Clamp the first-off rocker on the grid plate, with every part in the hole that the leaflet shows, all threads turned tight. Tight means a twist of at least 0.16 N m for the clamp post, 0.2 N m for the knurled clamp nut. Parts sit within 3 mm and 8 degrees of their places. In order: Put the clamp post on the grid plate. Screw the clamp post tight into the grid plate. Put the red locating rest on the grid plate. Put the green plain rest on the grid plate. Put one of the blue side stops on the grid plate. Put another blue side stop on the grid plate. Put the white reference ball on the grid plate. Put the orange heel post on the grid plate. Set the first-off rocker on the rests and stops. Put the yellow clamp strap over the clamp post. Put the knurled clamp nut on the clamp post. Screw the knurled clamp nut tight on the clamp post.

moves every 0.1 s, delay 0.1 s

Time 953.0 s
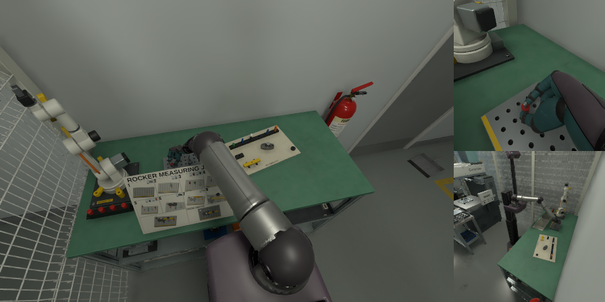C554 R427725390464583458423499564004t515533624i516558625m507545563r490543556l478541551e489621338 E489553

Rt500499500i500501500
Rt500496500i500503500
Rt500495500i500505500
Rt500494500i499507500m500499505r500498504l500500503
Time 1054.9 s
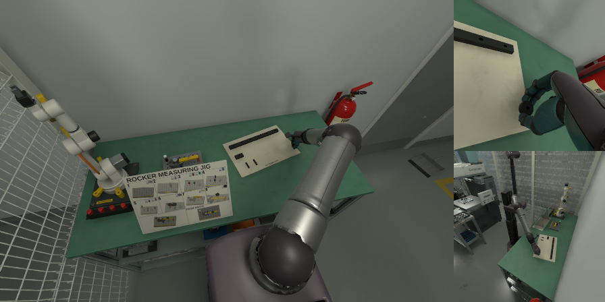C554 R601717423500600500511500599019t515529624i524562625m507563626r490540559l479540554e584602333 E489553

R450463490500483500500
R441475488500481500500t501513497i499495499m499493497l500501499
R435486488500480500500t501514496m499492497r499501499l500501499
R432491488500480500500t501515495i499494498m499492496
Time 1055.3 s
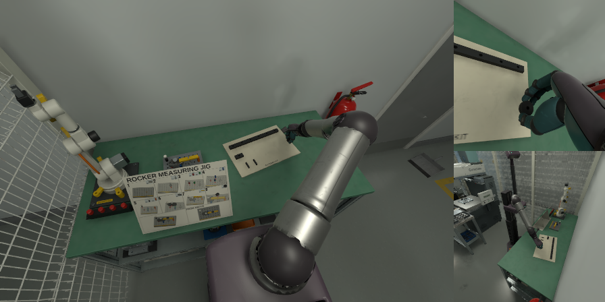C554 R584705420500600501492499600019t515529624i524562625m506563626r490541557l479541552e584591330 E489553

R431495488500480500500t501514496m500492497r499501499l500501499
R432497488500480500500t500508498i499497499m500494498r500501499
R432499487500480500500t500509498i499496499m500494498r500502499
R432499487499480501500t500510497m500493497
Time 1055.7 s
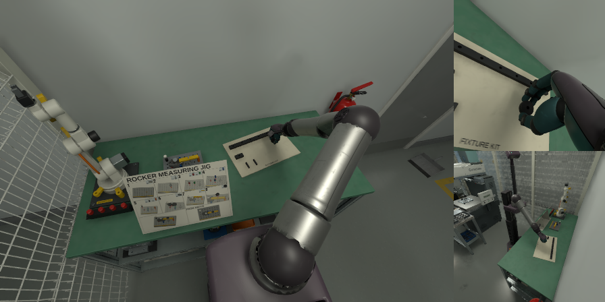C554 R561704416500600501468499595019t515529624i524562625m506564626r490542556l478542551e581588330 E489553

R432499487499480501500t500511497
R433499487500480500500
R432499488500480500500e479500513
R432499488500480500500e476501514
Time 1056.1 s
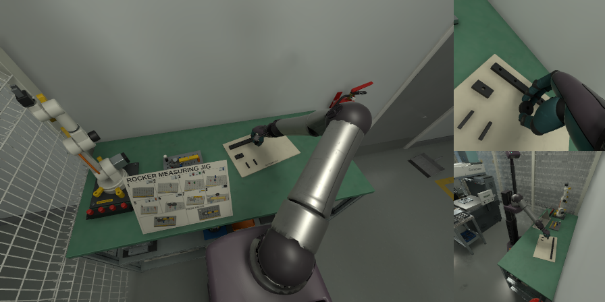C554 R537704412500600500446500584019t515529624i524562625m506563625r490543556l478542551e576588334 E489553

R432499488500481501500e474503515
R432500487500480501500e475505514
R433499487500480500500e472506515
R433499487500480500500e470507515
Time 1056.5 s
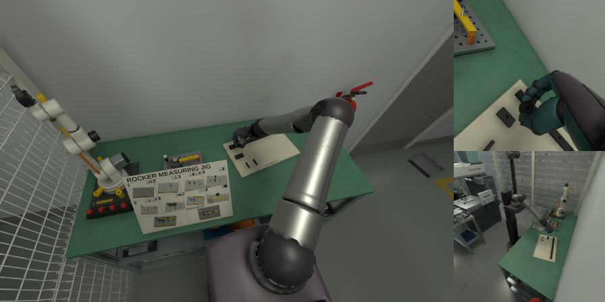C554 R513704408500600500427500569019t515529624i524562625m506563625r490543556l478542551e566589339 E489553

R433499487500481500500
R433499488500481501500
R433499488500480500500
R433499487500480500500
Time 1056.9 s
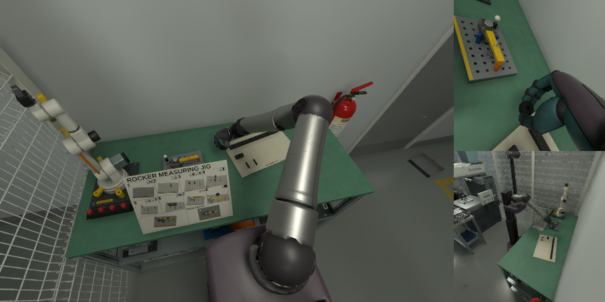C554 R490704403500600500413500550019t515529624i524562625m506563625r490543556l478542551e555592344 E489553

R432499487500481500500
R433499488501483501500
R435501488500487501500
R440503489500491500500
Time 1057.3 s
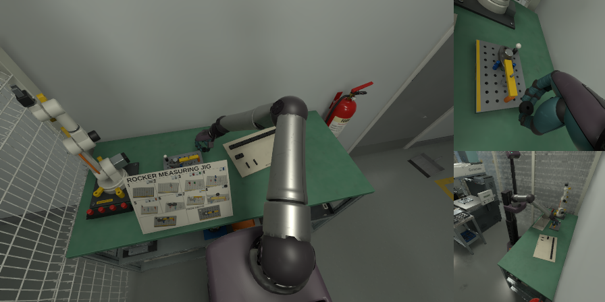C554 R466704399500600500404500529019t515529624i524562625m506563625r490543556l478542551e541596347 E489553

R453505490500495500500
R467506493
R484504496
hold
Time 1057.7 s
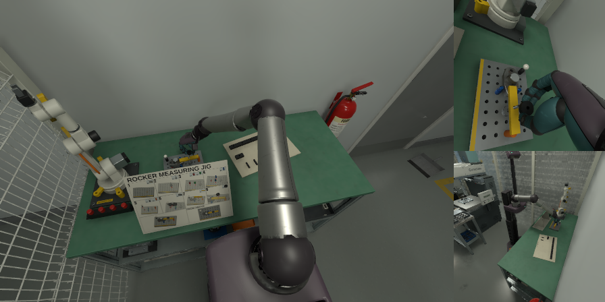C554 R451706396500600500403500523019t515529624i524562625m506563625r490543556l478542551e531599348 E489553

R500500499
hold
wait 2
Rt499511497i500496499
R503499499
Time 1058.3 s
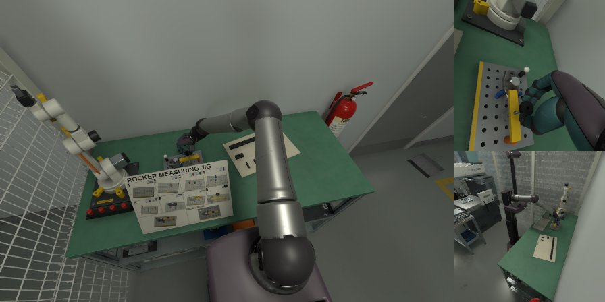C554 R450706396500600500403500523019t515529624i524562625m506563625r490543556l478542551e530599348 E489553

hold
hold
hold
hold
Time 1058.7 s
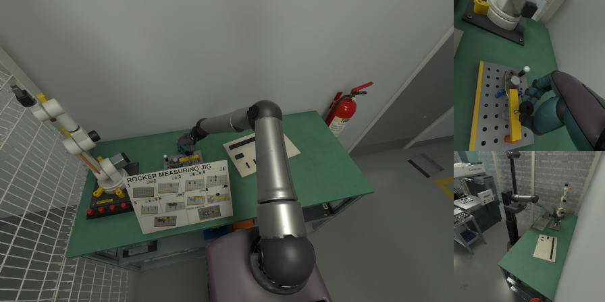C554 R450706396500600500403500523019t515529624i524562625m506564625r490543556l478542551e531599348 E489553

R502503498
R503506497
R503508497
R502507498
hold
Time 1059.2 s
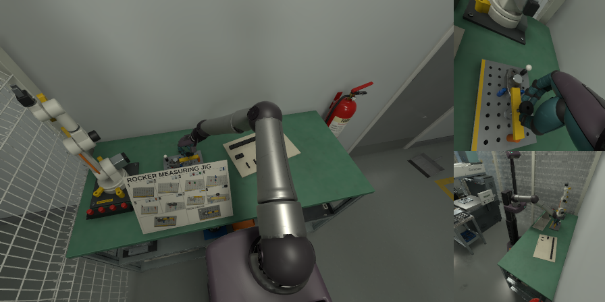C554 R451709395500600500403500523019t515529624i524562625m506564625r490543556l478542551e531601349 E489553

hold
R501500499
hold
hold
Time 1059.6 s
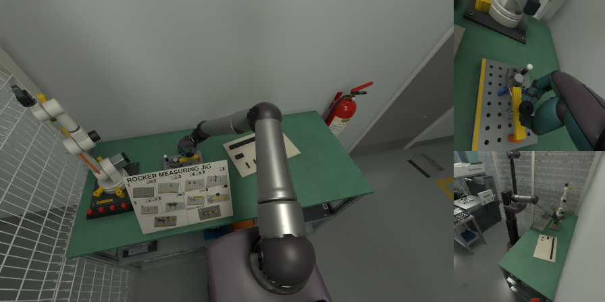C554 R451710395500600500403500523019t515529624i524562625m506564625r490543556l478542551e531601349 E489553

R502503499
R503507499
R503508499
R503507499500501500500
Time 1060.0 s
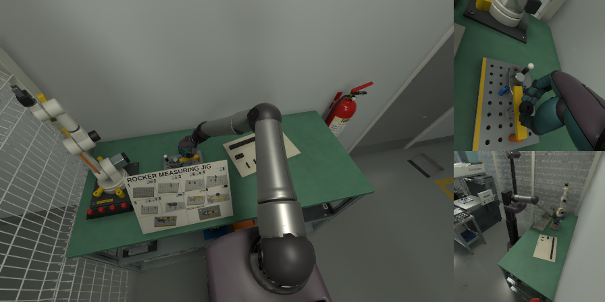C554 R451711395500600500403500523019t515529624i524562625m506564626r490543556l478542551e531603349 E489553

R503504499500507500500t501513497i499495499m499492497
R502502499500517500500t501514496i499494498m499491497
R501501498500532500500t501515496i498492498m500489496
R501500497500546499500t501514496
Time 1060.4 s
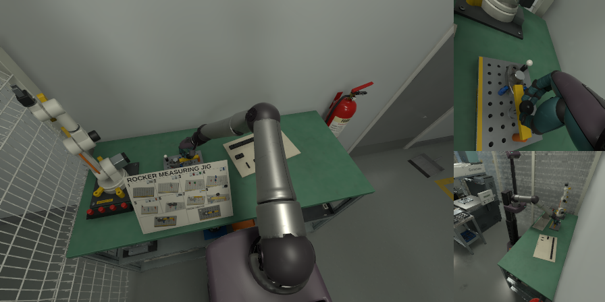C554 R451713395500600499408500540018t515530624i524562626m506564626r490543556l478542551e527599348 E489553

R502500497500552499500i499493498m500490496
R503501498500553499500t501513497i499494498m499491497
R503500498501548499500t502512497
R503500498501542499500t502510497m500491497
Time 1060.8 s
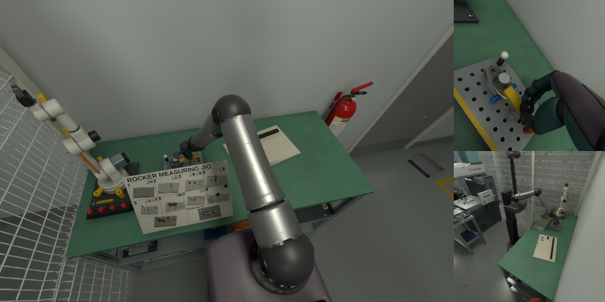C554 R451713395499600499448501585018t514531624i525563626m506565626r490543556l478542551e498587335 E489553

R503501498501536499500m500490496
R503501498500533499500
R502500498500533499500e412553416
R502499498500535499500t500513496i498491497m500490496
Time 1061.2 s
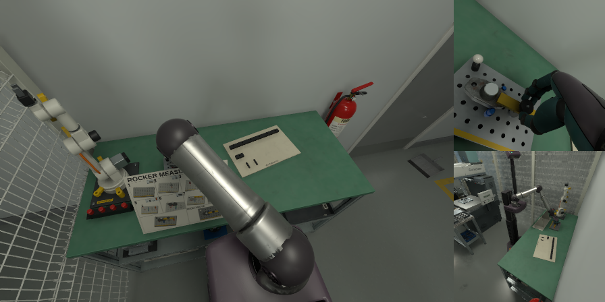C554 R452713395499600499487501599018t517531624i525563626m506564625r490543556l478542551e468594312 E489553

R501499498501536499500t499514496
R500499498501535499500t499508498i499495499m500495498
R500499498501531499500t500501500i500500501m500499500
R501499498501524499500t501498500i500503500m500502500
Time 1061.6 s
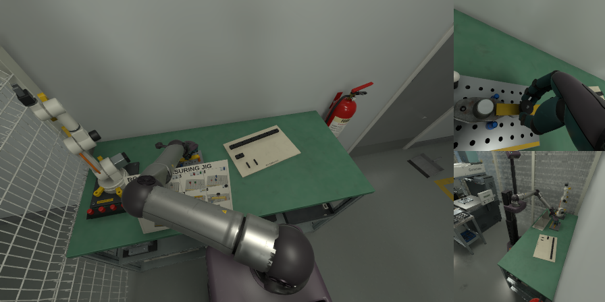C554 R451713396499600500528500596019t516530624i525563626m506564625r490543556l478542551e453618291 E489553

Rt501496500i500505500m500504500
Rt501494500i500509499m500507499r500499502l500499501
Rt500494500i499508499m500506500r500498504l500498504
R501499499500494500500t499496500i499504500r500496505l501497504
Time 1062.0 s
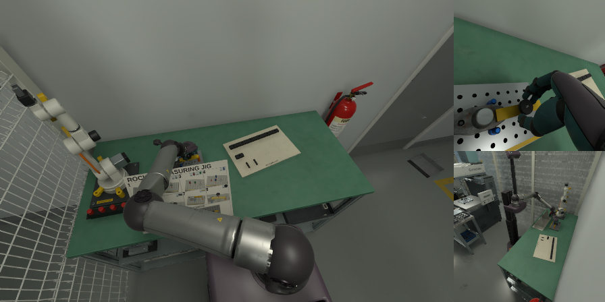C554 R451713395500600501539500592032t516524624i525572625m506571625r490542558l478541552e452624288 E489553

R501499499499481500500i499500500r500498506l501499505
R502499500499470500500r500500504
R503499500500466500500r500501503l500500503
R503499499500467500500r500500502
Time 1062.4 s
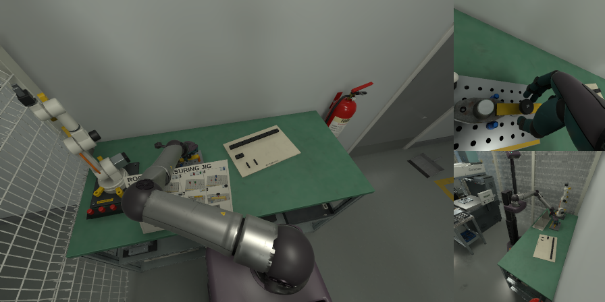C554 R452713396500600499512501599034t516522624i524572625m506572625r490541563l479539557e455610296 E489553

R502499498500469500500r500500502l500500502
R501498498500469500500r500500502
R500497499501467501500
R501495501501468501500
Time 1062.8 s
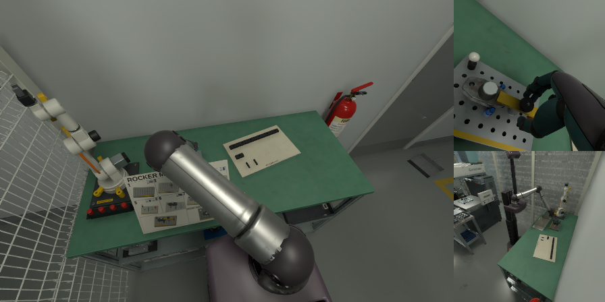C554 R452714395501600499474501597034t516522624i524572625m506572625r490541566l478539559e476590320 E489553

R507494506501477502500t500505499i499498499m500497499
R512496509t499500500i499500500m501500500
R512499507500496501500t500505500i500498500m500497500r500500499
Rt500509499i500495500m500496499r500500497l501500498
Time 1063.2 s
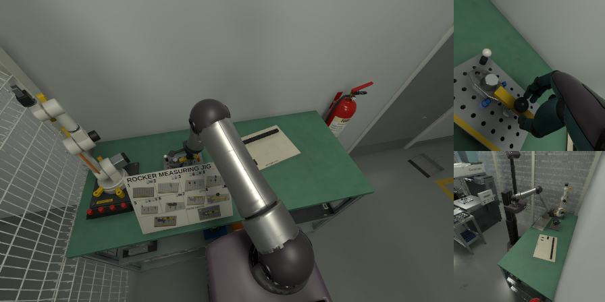C554 R454712397500600501456500590031t515524624i523571625m506570625r490541566l478539559e494586333 E489553

Rt500499500i501500500m500501500r500500501l501500501
Rm500502500r500500501
hold
R501500501t500497501
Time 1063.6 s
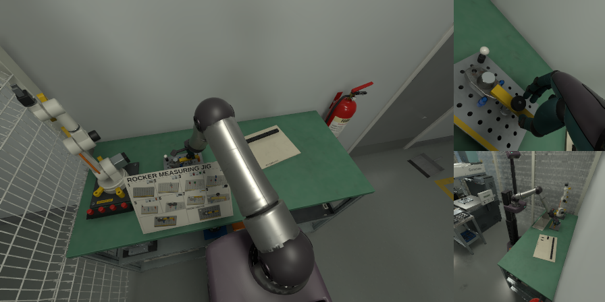C554 R455713398500600500455500589031t515524624i524571625m506570625r490541566l479539560e496586334 E489553

R495500508
R490500515
R490500509
R495499498
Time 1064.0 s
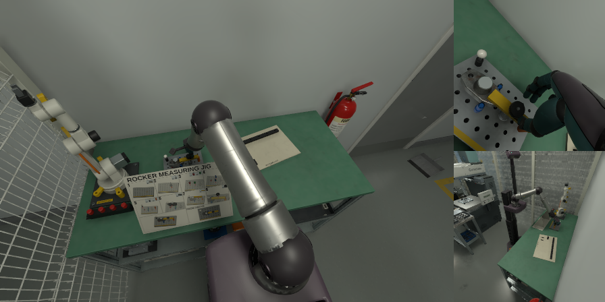C554 R452713401500600500455500589035t514520625i524571625m506570625r490541566l479539560e493589333 E489553

R496499489500500501500
R493499487t503504499
R489499490
R486499493
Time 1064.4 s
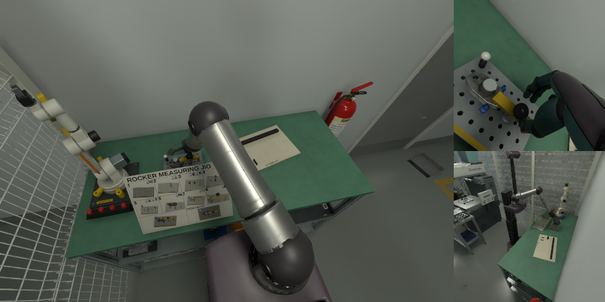C554 R450713398500600500455500589035t512520624i524571625m506570625r490541566l479539560e491588332 E489553

R485499500t505505499
R488499501500500500500t506507499
R498498484t505508499
R509498465t503509499
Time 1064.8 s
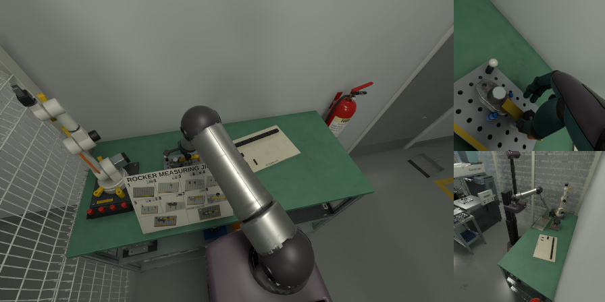C554 R446713397500600500455500589034t517522624i524571625m506570625r490541566l479539560e487589330 E489553

R512498469t500505500
R509499488t498499500
R508500505t497497501
R512501510m499492499
